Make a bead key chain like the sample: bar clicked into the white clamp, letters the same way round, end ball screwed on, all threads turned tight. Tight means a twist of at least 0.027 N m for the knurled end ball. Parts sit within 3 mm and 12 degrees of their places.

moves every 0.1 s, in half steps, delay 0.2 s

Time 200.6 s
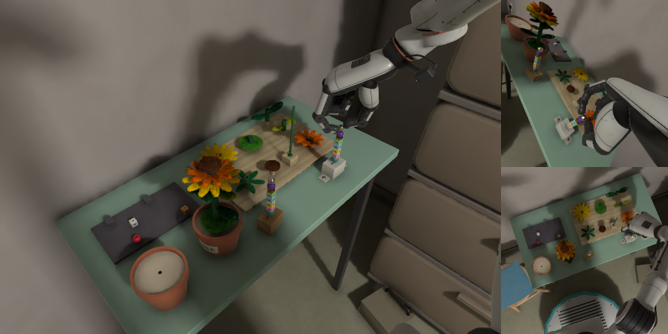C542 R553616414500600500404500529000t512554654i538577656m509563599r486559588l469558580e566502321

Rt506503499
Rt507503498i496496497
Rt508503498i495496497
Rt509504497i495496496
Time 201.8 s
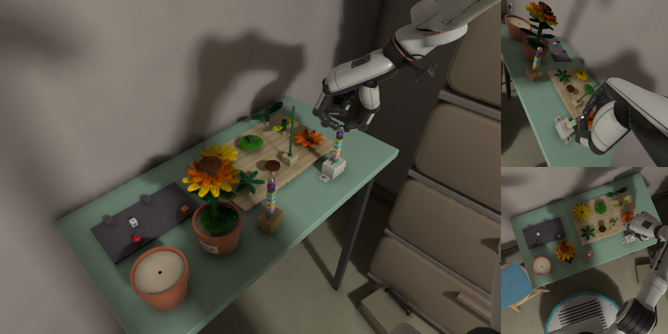C542 R553616415500600500404500529000t525550655i526581657m509563599r486559588l469558580e566503321

Rt489503500i511498500
Rt487506500i512494500
Rt492507499i508494499
Rt499507499i501494499
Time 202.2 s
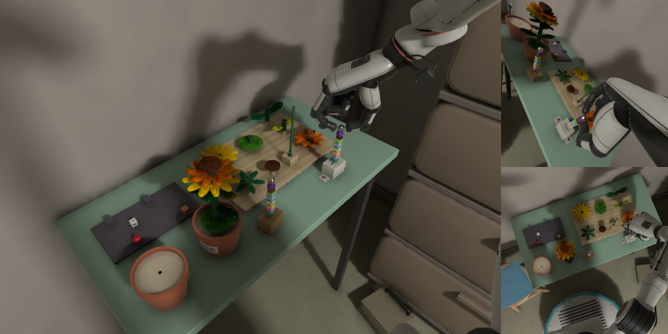C542 R553616414500600500404500529006t519547655i532585657m509563599r486559588l469558580e566502321

Rt504507499i496493498
Rt506508498i494492497
Rt506504499
Ri496495498
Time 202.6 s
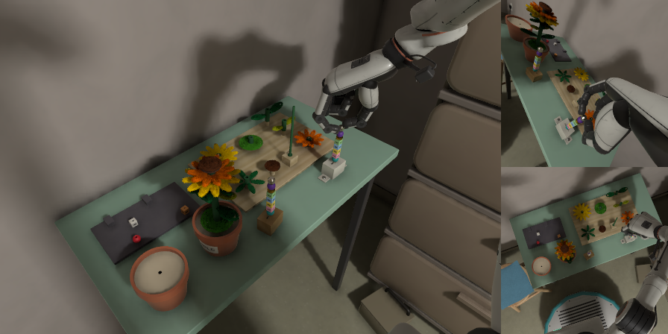C542 R553616414500600500404500529000t513556654i537577656m509563599r486559588l469558580e566502321

Rt507503498i496496497
Rt508503498i496496497
Rt509504497i496496496
Rt509505497i496495497
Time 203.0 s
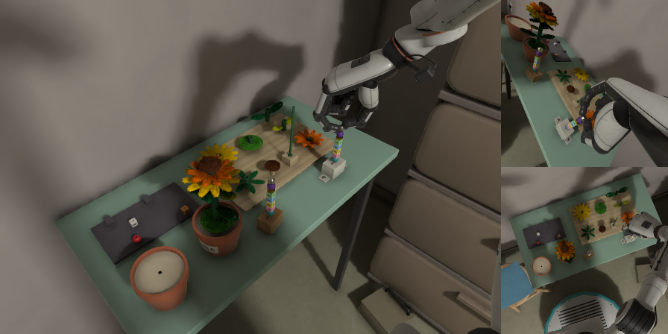C542 R553615414500600500404500529000t515555655i534577657m509563599r486559588l469558580e566502321

Rt508505497i496495497
Rt507506497i497494497
hold
Rt503498500i499502500
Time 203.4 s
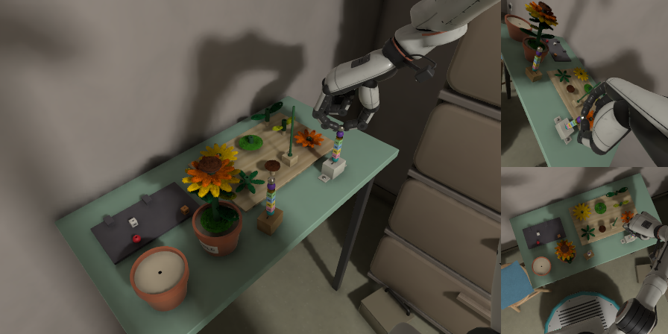C542 R553616414500600500404500529000t522552655i529580657m509563599r486559588l469558580e566502321

Rt502495500i499505500
hold
Rt496497500i503503500
Rt490501500i508499500
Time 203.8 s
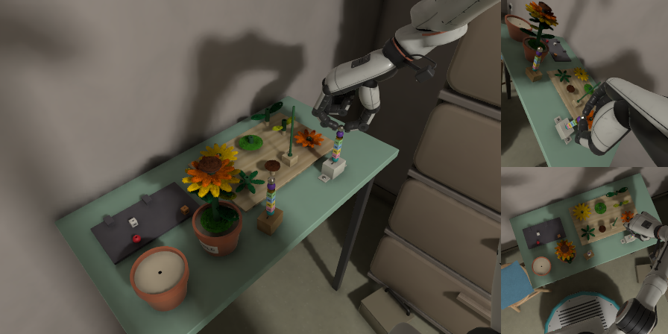C542 R553616414500600500404500529003t525549655i526583657m509563599r486559588l469558580e566503321

Rt487504500i512496500
Rt489506500i510494500
Rt496506499i504494499
Rt502507499i497493498
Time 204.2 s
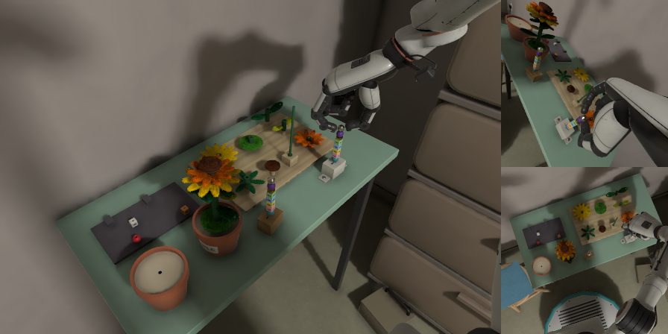C542 R553616414500600500404500529004t516548655i535583657m509563599r486559588l469558580e566502321

Rt506509498i494492497
Rt507506499
hold
Rt506503498i496495497
